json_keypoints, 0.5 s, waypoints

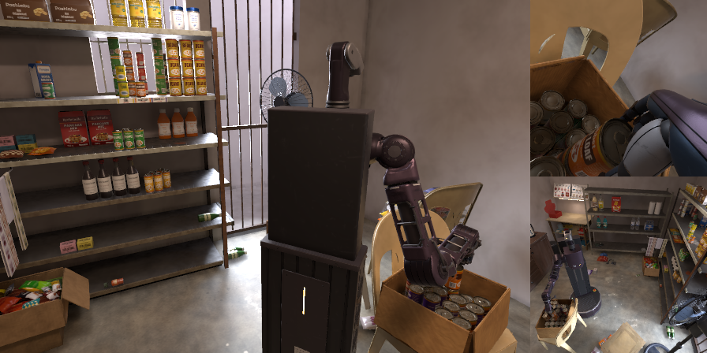R 338 -381 698, 1 0 -100, 99 -16 0, 45, tips 13 0 105, 12 79 105, 5 37 62, -8 34 55, -18 32 50. Base. Camera -818 -234 1348, 84 45 -30, 47 -88 -1
{"arm": {"points": [337.3, -381.0, 817.6, 306.0, -375.5, 697.4, 370.0, -386.0, 697.7], "thumb": [12.7, 0.1, 104.8], "index": [12.3, 78.6, 105.5], "middle": [5.0, 36.6, 62.3], "ring": [-8.1, 33.7, 55.1], "little": [-18.0, 32.5, 50.0]}, "base": [0.0, 0.0, 0.000]}

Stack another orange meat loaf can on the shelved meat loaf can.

{"arm": {"points": [338.3, -379.4, 817.1, 312.9, -371.0, 697.0, 363.8, -389.7, 697.2], "thumb": [12.7, 5.8, 104.8], "index": [12.4, 69.7, 105.5], "middle": [5.0, 36.6, 61.7], "little": [-17.5, 32.3, 49.5]}, "base": [-0.1, -0.1, 0.000]}
